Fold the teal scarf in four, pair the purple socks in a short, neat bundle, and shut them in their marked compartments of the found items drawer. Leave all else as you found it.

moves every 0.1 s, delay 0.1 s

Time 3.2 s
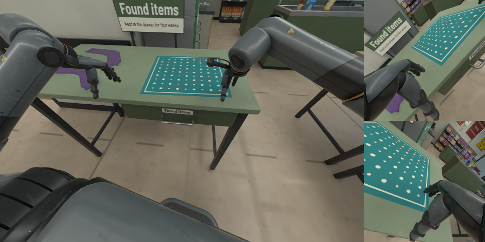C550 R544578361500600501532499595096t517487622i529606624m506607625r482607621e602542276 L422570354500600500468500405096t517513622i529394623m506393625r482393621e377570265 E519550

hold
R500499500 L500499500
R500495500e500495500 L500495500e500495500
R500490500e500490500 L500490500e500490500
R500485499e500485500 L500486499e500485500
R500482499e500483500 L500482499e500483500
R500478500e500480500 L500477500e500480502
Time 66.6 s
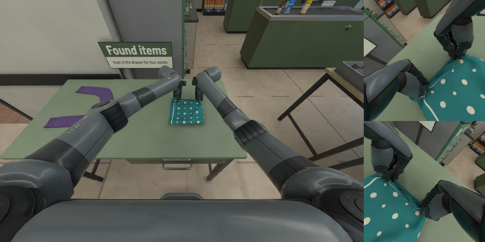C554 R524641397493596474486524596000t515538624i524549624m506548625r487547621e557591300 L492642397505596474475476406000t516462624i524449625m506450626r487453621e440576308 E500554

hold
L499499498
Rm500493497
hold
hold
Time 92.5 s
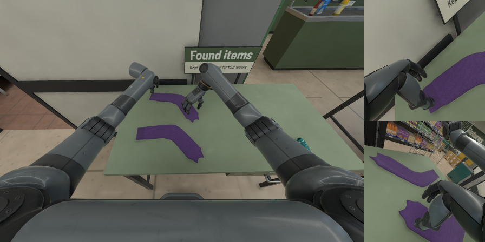C554 R515634369500600500411499454057t517510623i527583624m506584624r484584621e566587301 L452634412500600500488500401057t517490624i527417625m506416624r484416621e427587300 E500554

R500500499
L500500500
hold
R500502500 L500501500
R499510500 L500510499
R499519500500499500500 L499519499
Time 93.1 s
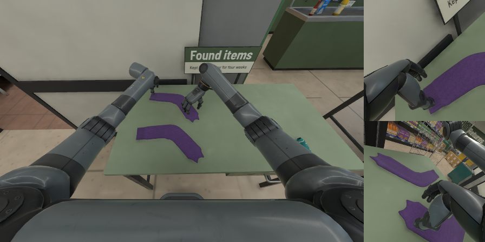C554 R515634369500600500411500454057t517510623i527583624m506584624r484584621e565587301 L452634412500600500488500401057t517490624i527417625m506416624r484416621e428587300 E500554

R499520501 L499520499
R499517501 L500516500500499500500
R500513500 L500513500
R500511500 L500511499
R500510500 L500510499
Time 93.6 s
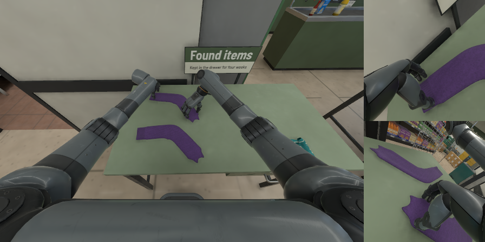C554 R514644369500600499412499453057t517510623i527583624m506584624r484584621e562588301 L452644411500600500489500401057t517490624i527417625m506416624r484416621e430588300 E500554

R500509500 L500509500
L500505500
R501507500 L500502501
Rm500501501
hold
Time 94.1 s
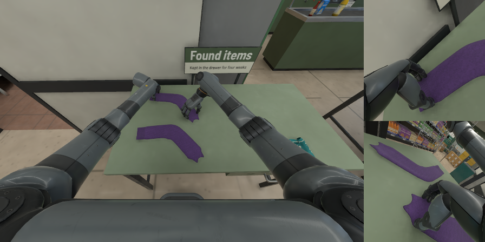C554 R514646370500600500412500453057t517510623i527583624m506583624r484584621e561588302 L452647412500600500489500401057t517490624i527417625m506416624r484416621e431589301 E500554

Rt499500500
Ri500500501
Rm500501502 L500502502
L501503502
L501502502
R501507500500500499500t499501501i500501500m500502501
hold
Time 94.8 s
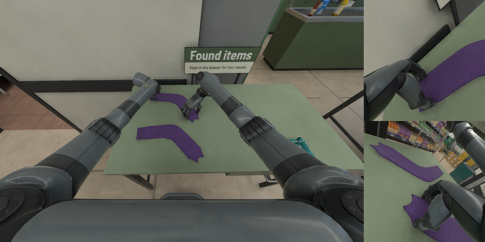C554 R514646370499600500412499453057t517509623i527583625m506583625r484584621e561588302 L452647412500600500489500401057t517490624i527417625m506416624r484416621e432589301 E500554

hold
Li500499500
Rt499498500m500501501 Lm500501501
Rt500502499i500499499m500499500r501494500
R501507500t500507499i500496499m500497499 Li500499499
R501504500t501509499i500495499
R501502500m500496500r500496500 Li500501500
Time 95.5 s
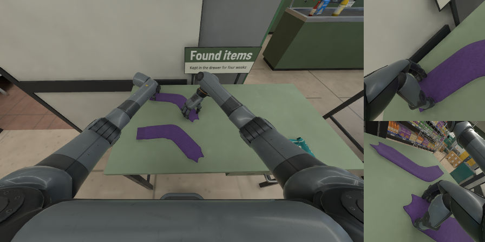C554 R514646370500600501412500453055t517511624i527582624m506582624r485579621e562588302 L452647412500600500489500401057t517490624i527416625m506417625r484416621e432589301 E500554

Rt501504500i500497501m500496501r500496500 Li500500501
Rr500495500 Lm500499500
Ri500498500m500497500r500496500
Ri500498500r500496500 Lm500498500
R501502501t500501500i500498500m500498500 Lt500499500m500501500r500501500
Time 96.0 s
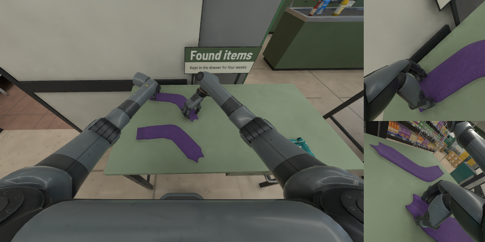C554 R514646369500600500412500453044t517517623i526577625m506577624r485573621e562588301 L452647412500600500489500401057t517490624i527416625m506417625r484416621e432589301 E500554

Rt500512499i499493499m500495500 Lt500495500i500503500m500505500r500505500
Rt502525494i499485497m500491498r500499500
Rt503537487i498478494m500487497r500498500 Li500504500m500505500r500505500
Rt503530488i498481495m500488497r500495500 Lt500496500i500505500m500505500r500505500
Rt502518492i499487496m500490498r501493500 Lt500496500m500505500r500505500
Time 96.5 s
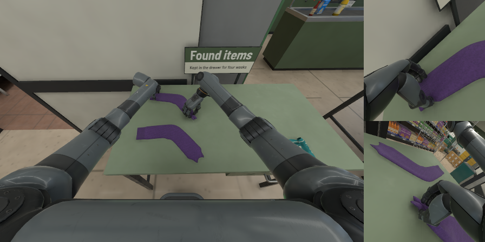C554 R514646369500600500412500453008t519540618i525562622m506567622r485570621e562588301 L452647412500600500489500401050t517487624i527419625m506422625r485421621e432589300 E500554

Rt502514495i499486496m500492499r501493500 Lt500496500i500505500m500505500r500505500
Rt502515494i499485495m500492499r501494500 Lt500496500i499506500m500505500r500505500
Rt502516492i499483494m500491498r500494500 Lt500496500i499506500m500505500r500506500
Rt503518491i499482493m500490497r500495500 Lt500495500i499507500m500505500r501506500
Ri498481493m500490497r500495500 Lt500495500i499507500m500505500r501506500
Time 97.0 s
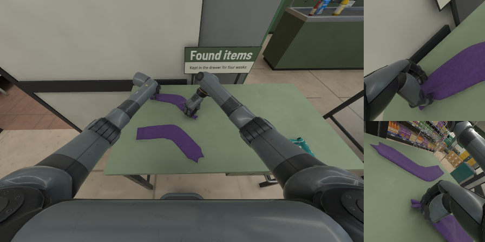C554 R514646369500600500412500453000t518546618i525560623m506560623r486561621e562588301 L452647412500600500489500401038t517482624i526426625m506429625r485429621e432589301 E500554

Rt503519491m500490497 Lt500495500i499507500m500505500r501506500
Rt503520490i498480492r500497499 Lt500495500i499507499m500505500r501506500
Rt503521489m500489496r500497499 Lt500495500i499507499m500505500r501506500
Rt503522489i498479492 Lt500494500i499507500m500505500r501506500
Ri498479491m500489495r500498500 Lt500494500m500505500r501506500
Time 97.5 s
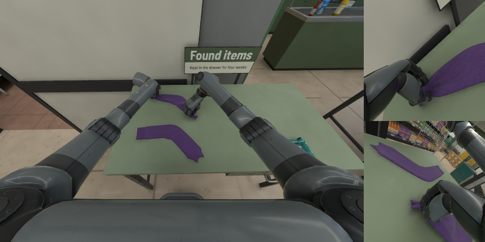C554 R514646369500600500412500453000t518546619i525559624m506558624r487555621e562588302 L452647412500600500489500401023t517476624i525437625m506437625r486438621e432589301 E500554

Rm500489495r500498500 Lt500494500i500505500m500505500r501506500
Rt504524487i498478490m500488495r500498500 Lt500493500i499507500m500505500r501506499
Lt500493500i499507500m500505500r501506499
Lt500493499i499507499m500506499r501506500
Ri498477490m500488494r500499500 Lt500492499i499508498m500506499
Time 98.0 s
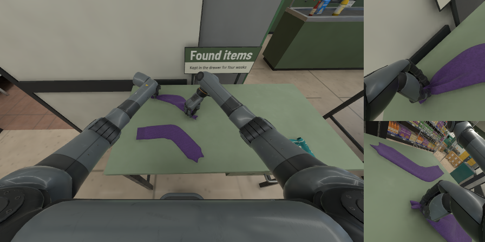C554 R514646369500600500412500453000t518546619i525559625m506557625r487552621e562588302 L452647412500600500489500401007t517468624i524445626m506444625r487448621e432589301 E500554

Lt500495499m500506499r500503500
Rm500487494r500499500 Lt500497499
Rt504525487r500499500 Lt501492498i500504499m500502499
Lt503476492i499512495m500505497
Rt504525486r500499500 Lt505463485i498520491m500509495
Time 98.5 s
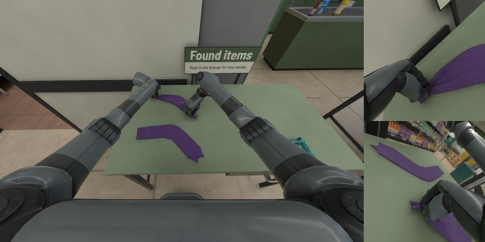C554 R514646369500600500412500453000t518546620i525559625m506557625r487551621e562588302 L452647412500600500489500401003t516468625i524449625m506448625r487452621e432589301 E500554

Rt504525486i498476489m500487494 Lt506457478i498523488m500512493
Rr500499500 Li498523488
hold
R501496500 L499495501t506459479
R501487500 L499485500
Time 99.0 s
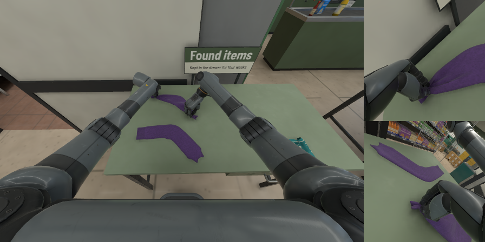C554 R514645369500600500412500453000t518546620i525559625m506557625r487550621e562588302 L452647412500600500489500401000t516465624i524449625m506448625r487452621e432589301 E500554

R500478498 L500475498
R499472493m500486493 L501469493
R499471487 L501469485
R499472482 L501472479m500513493e478506488
R499477481 L501476480
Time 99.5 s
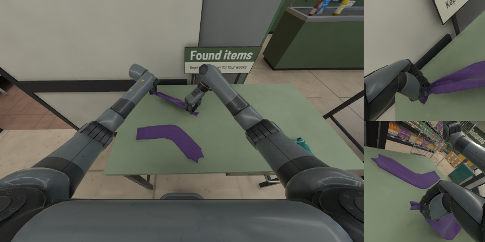C554 R514632365500600501412500453000t518546620i525559625m506557625r487550621e567589300 L452633408500600500489500401000t516465624i524449625m506448625r487452621e425590298 E500554

R499482484t504526485 L502481483
R500489490 L501489489
hold
L500499500
hold
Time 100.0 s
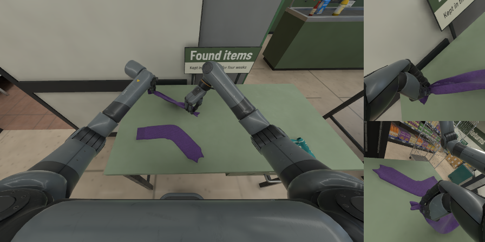C554 R514626360500600501411500453000t517546620i525558625m506557625r487550621e572592296 L453626401500600500490500401000t516465624i524449625m506448625r487452621e419592294 E500554

hold
hold
R500499499
L501499498
hold
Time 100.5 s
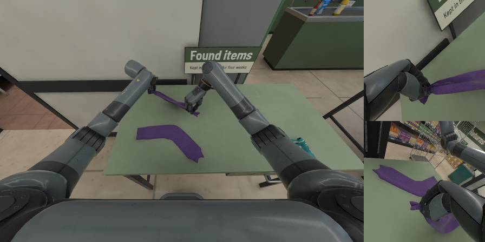C554 R514626359500600500412500453000t517546620i525558625m506557625r487550621e572592296 L453626401500600500489500401000t516465624i524449625m506448625r487452621e419592294 E500554

hold
hold
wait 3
R502499492500499500500 L500499489500499500500
R505499483500497500500 L500499476500497500500
R507499474500495500500e521504488 L500500463500495500500
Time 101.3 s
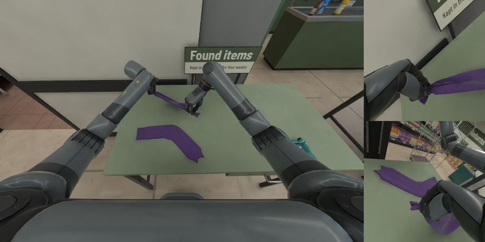C554 R514626357500600500412500452000t517546620i525558625m506557625r487550621e572593295 L453626397500600500491500400000t516465624i524449625m506448625r487452621e418593292 E500554

R508499468500494500500e526503486 L501500455500494500500
R509500465499494500500e526504484 L501500451500494500500
R509501465499493500500e527500484 L501500450499494500500
R509501465499493500500e525499483 L500501450499494500500
R508501465499494500500 L500502451499494500500
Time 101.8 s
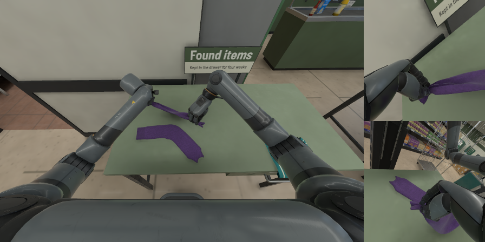C554 R519625340500600501418501442000t517546620i525558625m506557625r487550621e586594287 L453625373500600501502501400000t516465624i524449625m506448625r487452621e410603276 E500554

R504506467499495500500 L498507455499495500500
R500512470500496500500 L496513462499496500500
R495519474 L493520470
R493522477499499500500 L492523475
R492520480 L492521479
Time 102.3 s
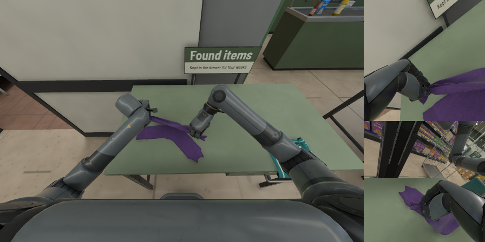C554 R519632324500600501423500437000t517546620i525558625m506556625r487550621e593598277 L451632352500600501509501400000t516465624i524449625m506448625r487452621e405610257 E500554

R493516482 L492516482
R494513484 L493513484499500500500
R495511485 L494511486
R495510485 L494511487e493497484
R494509485 L494510486
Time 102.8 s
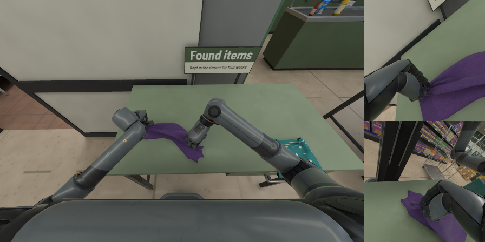C554 R516640314500600500423500436000t517546620i525558625m506556625r487550621e594602271 L447640343500600500509500400000t516465624i524449625m506448625r487452621e402610244 E500554

R494509486 L493509486
R495508487 L494508488
R498504492 L497505493
hold
L500500500
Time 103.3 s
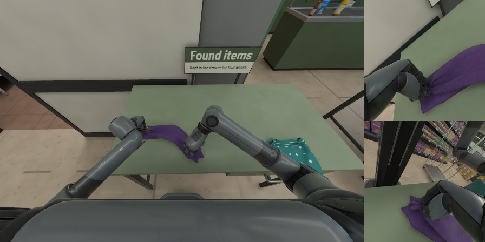C554 R514644308500600500423500436000t517546620i525558625m506556625r487550621e594604267 L444644338500600500509500400000t516465624i524449625m506448625r487452621e400609237 E500554

hold
hold
hold
Rt503521489i498481492m500491495r500503501 Lt506465484i498519491m500508495r500496501
Rt501497500i500500498m500507499r499514502 Lt502490496i500496500m500489500r499483503
Rt499469504i502521500m500520500r497531501 Lt501521501i503470502m500474501r497466502
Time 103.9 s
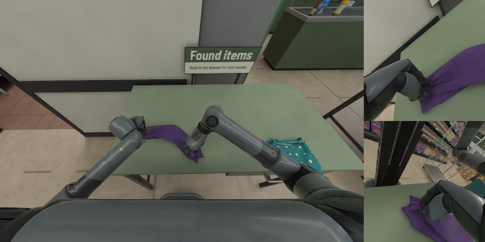C554 R514644308500600500423500436000t517546620i525559625m506557625r487552621e594604267 L444644337500600500509500400001t516465624i524448625m506447625r487450622e400609237 E500554

Rt499459504i502524500m500525500r497533499 Lt501534500i504463500m500465500r497466500
Rt499463502i503528500m500520500r498522498 Lt501538500i503470498m500472499r498478498
Rt500481499i501515499m500515499r499512499 Lt500520498i502484497m500484498r499490498
Rt500494499i501506499 Lt500506499r499493498
Ri500501500m500505500
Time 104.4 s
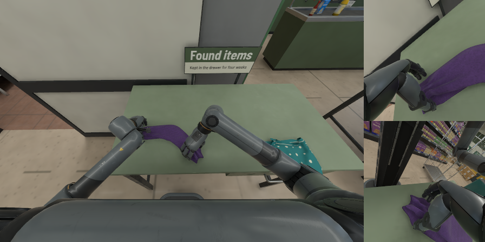C554 R514644308500600500423500436066t517505623i527589625m506586624r484588621e594604267 L444644337500600500509500400072t517499623i528410625m506409624r484413622e400609237 E500554

hold
hold
R500494500 L500494499
R500483500 L500483499
R498475502500502500500 L499475502
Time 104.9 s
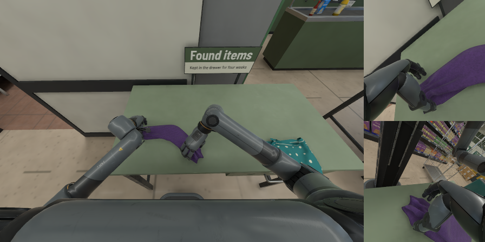C554 R514642308500600500423500436068t517504623i527589625m506589625r484589622e594604267 L444642337500600500509500400073t517498624i528408624m506408624r483409621e400609237 E500554

R496473505500505500500 L497471505
R493480508500508500500 L494476510500501500500
R488490514500513500500 L489485517
R485497518500517500500 L487491521500501500500
R484500519500518500500 L486493522
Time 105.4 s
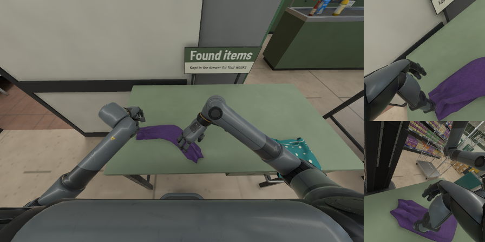C554 R510632313500600500414500450068t517504623i527589625m506589625r484589622e593602270 L441630343500600500508500400073t517498624i528408624m506408624r483409621e398607243 E500554

R483501519500518500500 L486493523500501500500
R484500518500518500500 L487493522
R484500518501519500500e488508500 L487493522501501500500
R484500519501519500500 L487493522501502500500
R484500519501518500500 L486493522
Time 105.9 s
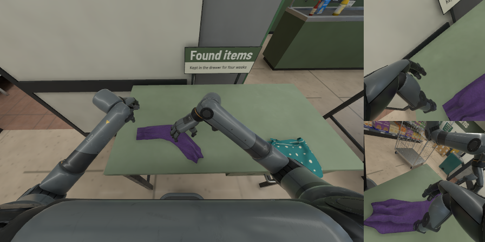C554 R501632323500600499401500483068t517504623i527589625m506589625r484589622e587605272 L433626355500600500506500400073t517498624i528408624m506408624r483409621e397605252 E500554

R484500519501518500500 L486493522500501500500
R484501518500519500500 L487493523
R484500518500518501500 L487492522500501501500
R484500518501518500500 L487492522
R484500518501518500500 L487493521501501500500
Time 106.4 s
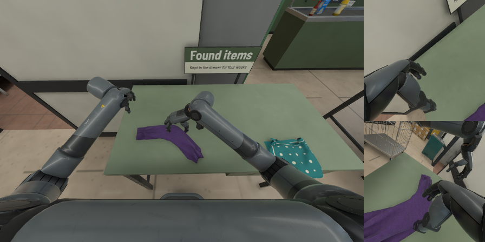C554 R492632334500600499402500517068t517504623i527589625m506589625r484589622e580608274 L426622367500600499504499400073t517498624i528408624m506408624r483409621e396601261 E500554

R487500516501515500500 L488495518501502500500
R490500511501511500500 L491496513
R494500506501507500500 L495497508
L499498503
R500499500
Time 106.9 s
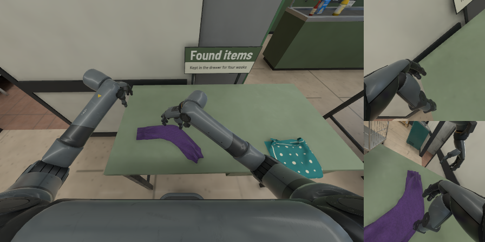C554 R486632340500600500408500538068t517504623i527589625m506589625r484589622e573610276 L421620375500600500502500400073t517498624i528408624m506408624r483409621e396598268 E500554

hold
R500500500500500500500 L500500500
R500506500
R500517499500501500500
R500523498
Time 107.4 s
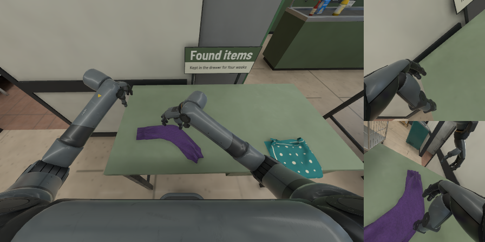C554 R486633340500600500408500539068t517504623i527589625m506589625r484589622e573610276 L421620375500600500502500400073t517498624i528408624m506408624r483409621e396598268 E500554

R499522497
R499517498
R500513499
R500511500
R500511500
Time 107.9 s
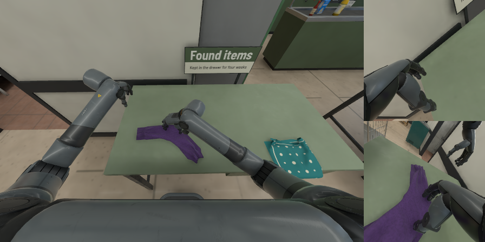C554 R486643339500600500408500539068t517504623i527589625m506589625r484589622e573612272 L421620375500600500502500400073t517498624i528408624m506408624r483409621e396598268 E500554

R500508500
hold
R501504500
R501504500
hold
Rt500507500i500495500m500495500r500496499
